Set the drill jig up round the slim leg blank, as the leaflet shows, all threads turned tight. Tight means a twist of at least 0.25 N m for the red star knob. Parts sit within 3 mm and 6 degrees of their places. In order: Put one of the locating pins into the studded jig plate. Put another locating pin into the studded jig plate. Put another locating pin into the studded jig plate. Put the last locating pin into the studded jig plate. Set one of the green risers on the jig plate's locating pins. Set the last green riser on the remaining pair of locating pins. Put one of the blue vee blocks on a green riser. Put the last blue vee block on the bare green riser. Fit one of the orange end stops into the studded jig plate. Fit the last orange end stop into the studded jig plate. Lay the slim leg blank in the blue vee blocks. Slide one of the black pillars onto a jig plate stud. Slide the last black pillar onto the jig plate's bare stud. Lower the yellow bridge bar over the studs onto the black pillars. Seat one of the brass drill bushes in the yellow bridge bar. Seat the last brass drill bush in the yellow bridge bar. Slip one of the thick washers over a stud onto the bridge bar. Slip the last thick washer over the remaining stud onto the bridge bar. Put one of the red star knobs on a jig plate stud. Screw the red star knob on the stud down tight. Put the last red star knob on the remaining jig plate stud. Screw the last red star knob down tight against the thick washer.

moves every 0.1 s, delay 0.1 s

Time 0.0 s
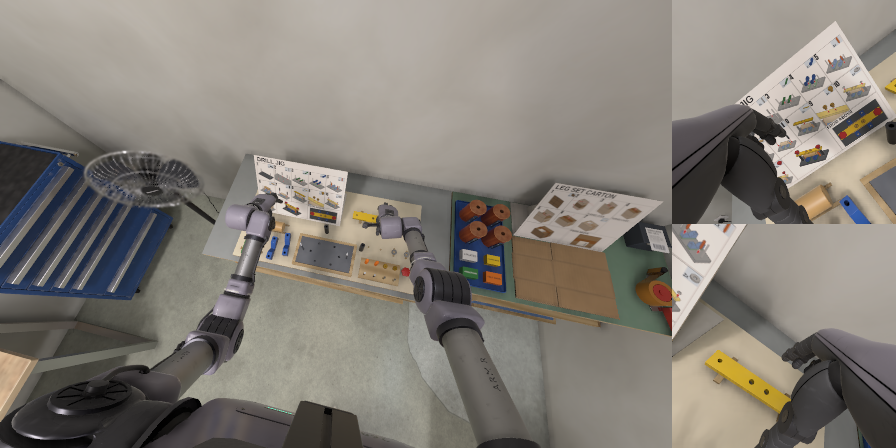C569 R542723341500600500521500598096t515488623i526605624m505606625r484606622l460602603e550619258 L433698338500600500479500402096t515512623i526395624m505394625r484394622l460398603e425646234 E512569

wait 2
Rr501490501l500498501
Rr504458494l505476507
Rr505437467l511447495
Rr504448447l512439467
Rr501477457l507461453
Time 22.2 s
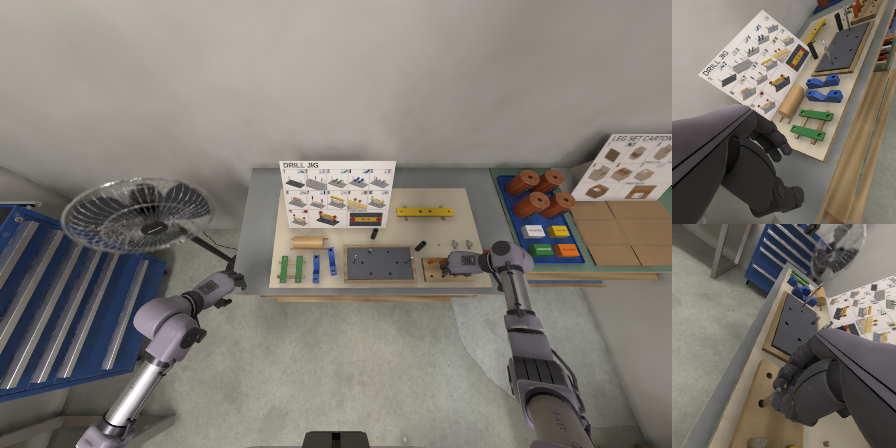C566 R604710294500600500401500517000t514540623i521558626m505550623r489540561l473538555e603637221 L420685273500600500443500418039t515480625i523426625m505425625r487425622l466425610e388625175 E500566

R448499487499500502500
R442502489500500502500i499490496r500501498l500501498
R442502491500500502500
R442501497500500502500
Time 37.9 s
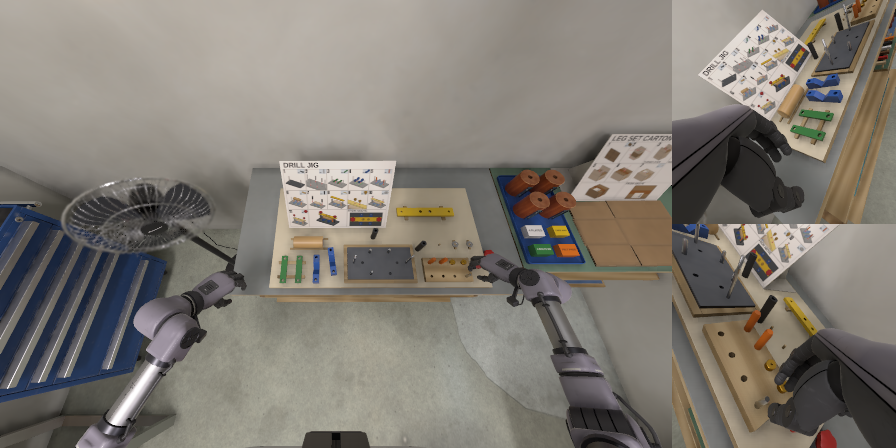C566 R629707294500600500450500587022t515528624i522566626m505566625r489540566l473538559e618627204 L420685273500600500443500418039t515480625i523426625m505425625r487425622l466425610e388625175 E500566

R500518501t500501500i500496499m500499500
R500517500t500505500i499493499m500496500
R500514500
R500508500i500496500m500496500
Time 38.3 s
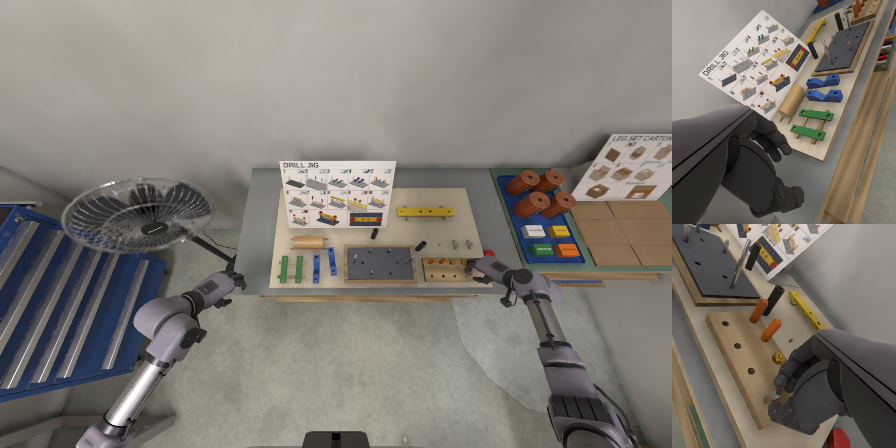C566 R629715294500600500450500587014t515532624i522560625m505563625r489540566l473538559e613631208 L420685273500600500443500418039t515480625i523426625m505425625r487425622l466425610e388625175 E500566

Rt500504500i500496500m500496500
Rt500504500i500496500m500496500
Rt500504500i500496500m500496500
Rt500502500i500501500m500496500
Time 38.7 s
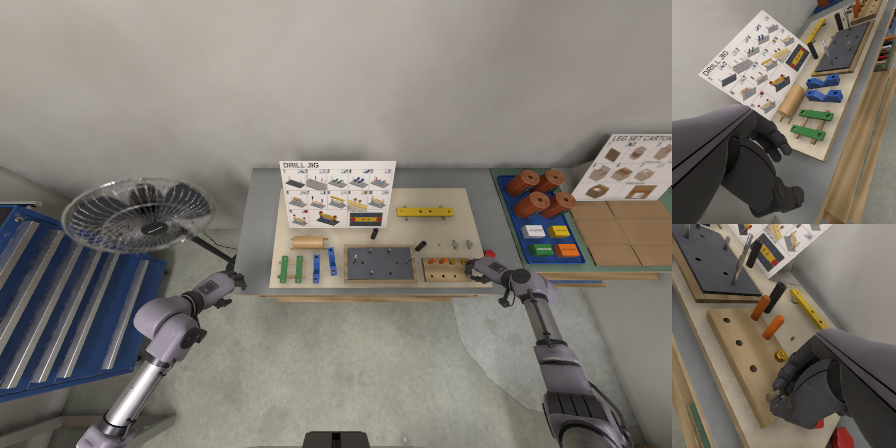C566 R629716294500600500450500586008t515535624i521557625m505559625r489540566l473538559e613632209 L420685273500600500443500418039t515480625i523426625m505425625r487425622l466425610e388625175 E500566

Rt500499500i500501500m500496501
Rm500496501
Rm500495500
R500498500t501505499i500497499m500499499
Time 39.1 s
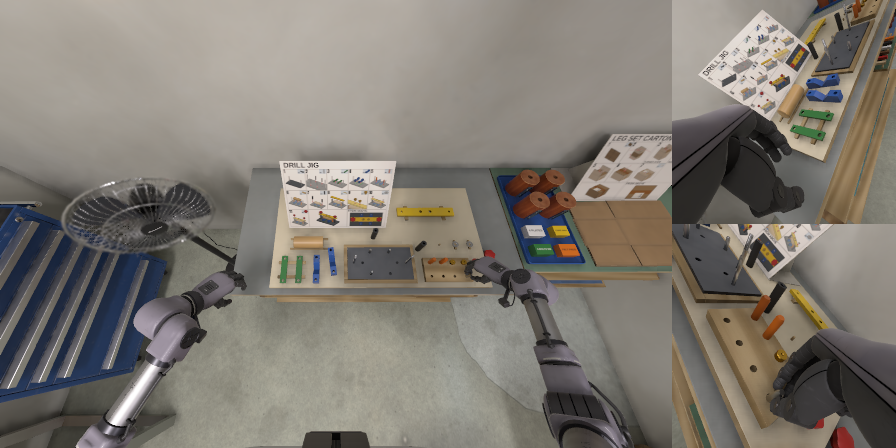C566 R629716294500600500450500586006t514535624i521558625m505554626r489540566l473538559e613632208 L420685273500600500443500418039t515480625i523426625m505425625r487425622l466425610e388625175 E500566

R500489500t501510497i500495498m500498497r500500498l500500498
R499480500t502515496i499493498m500497497r500500497
R489479498i499493498l500500497
R476484496t502510497i499492497r500500497
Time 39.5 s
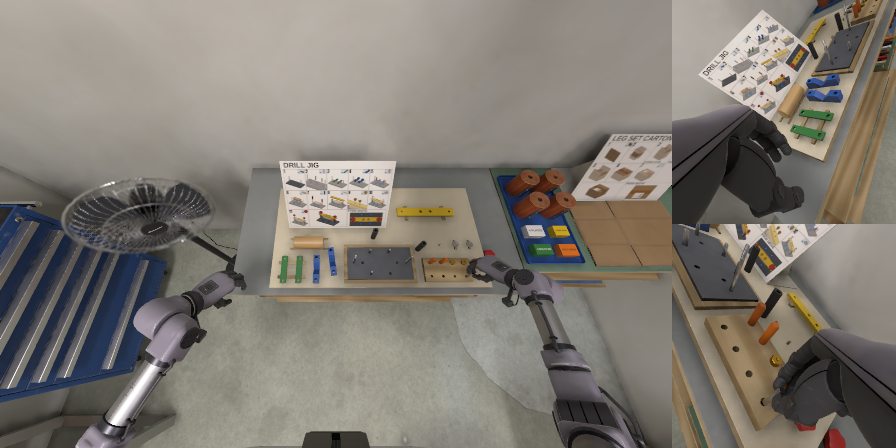C566 R628710294500600500450500587000t514540623i521558626m505550623r489540564l473538558e615630206 L420685273500600500443500418039t515480625i523426625m505425625r487425622l466425610e388625175 E500566

R460491493501500501500i499489496r500500497l500500498
R450496492501500502500l500500498
R445499491501500502500m500498500r500500497l500500498
R443499491
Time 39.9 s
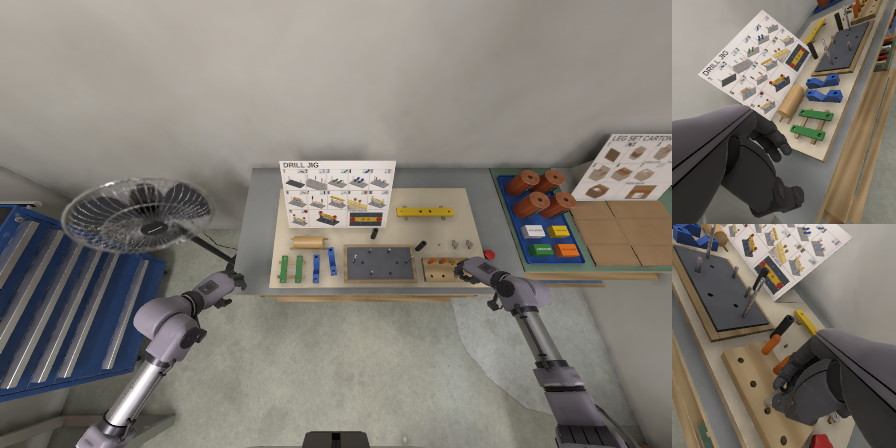C566 R608707291499600501450498587000t514540624i521558626m505550623r489540560l473538555e611632195 L420685273500600500443500418039t515480625i523426625m505425625r487425622l466425610e388625175 E500566

R443499491501500501500r500501497l500501498
R443499491501500502500
R443499494501500502500
R443499500501500502500t503510497r500501499l500501498
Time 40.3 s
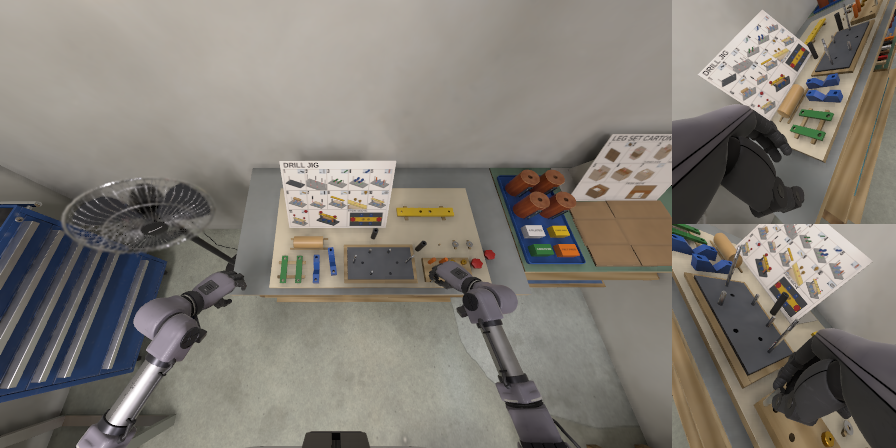C566 R587706287497600502450496587000t514539624i521558625m505549623r488541557l473538553e600639188 L420685273500600500443500418039t515480625i523426625m505425625r487425622l466425610e388625175 E500566

R446499509
R447499516501499501500
R452501519501499501500r500501499l500501499
R458504519501500502500
